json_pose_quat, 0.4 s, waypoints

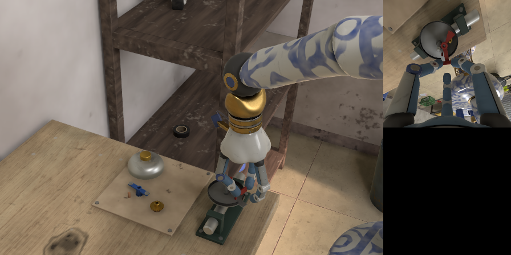R 400 113 99, -10 -2 -99, -71 -69 9, 24, tips 0 -18 147, 17 8 148, -21 12 146. Camera 16 754 784, 51 -62 -59, -76 -65 3
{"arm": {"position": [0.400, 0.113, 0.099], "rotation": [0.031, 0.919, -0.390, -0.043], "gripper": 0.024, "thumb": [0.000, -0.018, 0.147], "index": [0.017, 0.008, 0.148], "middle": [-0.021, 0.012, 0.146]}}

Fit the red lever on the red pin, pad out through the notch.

{"arm": {"position": [0.379, 0.120, 0.100], "rotation": [-0.025, 0.927, -0.367, -0.075], "gripper": 0.009, "thumb": [0.000, -0.015, 0.146], "index": [0.013, 0.004, 0.145], "middle": [-0.020, 0.012, 0.146]}}
